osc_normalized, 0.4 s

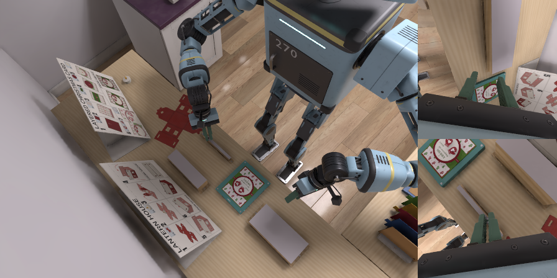R 433 -117 875, 20 37 -91, 87 -49 0, 7. L 395 288 922, 50 -16 -85, 81 -26 53, 40. Camera 705 331 1974, -22 -36 -91, -73 68 -10

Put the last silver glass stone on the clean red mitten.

[0.121, 0.509, 0.085, 0.000, 0.000, 0.000, 0.89, 0.000, 0.000, 0.000, 0.000, 0.000, 0.000, 0.27]
